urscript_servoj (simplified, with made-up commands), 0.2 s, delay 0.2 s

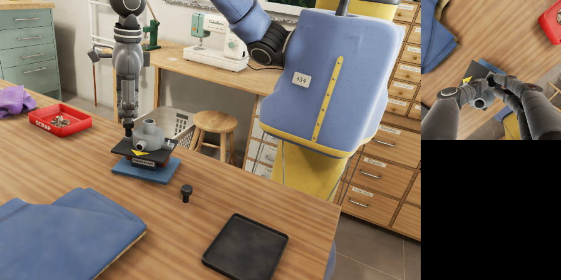R joints 141 34 -138 104 -67 35 -78, 752 -291 952, 0 -1 -100, -68 -74 1, 10, tips 0 -17 177, 15 15 178, -15 16 178. Torso joints 459. Camera 1272 257 1285, -77 -45 -46, -55 83 11
servoj([2.4546, 0.5911, -2.4097, 1.8184, -1.1638, 0.6076, -1.3545])
rq_move(239)
set_thumb([0.000, -0.017, 0.177])
set_index([0.015, 0.015, 0.178])
set_middle([-0.015, 0.016, 0.178])
set_torso([0.459])

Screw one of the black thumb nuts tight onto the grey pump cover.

servoj([2.5019, 0.5519, -2.4937, 1.8355, -1.0724, 0.6369, -2.1233])
set_middle([-0.015, 0.015, 0.178])
